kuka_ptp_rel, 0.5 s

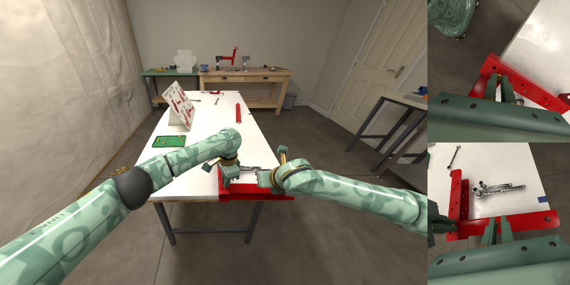R joints 72 49 -75 123 63 -94 -84, 538 -187 112, 64 5 -77, 8 -100 1, 11. L joints 82 -5 -74 56 103 -115 27, 553 -47 71, 0 0 -100, 94 35 0, 11. Torso joints 279. Base. Head 0 35. Camera 178 0 531, 82 0 -57, 0 -100 0

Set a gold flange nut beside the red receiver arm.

R: PTP_REL {A1 -0.01, A2 0.03, A3 0.00, A4 0.06, A5 -0.02, A6 -0.01, A7 0.03}
R: GRIP(0.0)
L: PTP_REL {A1 0.04, A2 0.00, A3 0.00, A4 0.03, A5 0.11, A6 -0.07, A7 0.06}
L: GRIP(25.6)
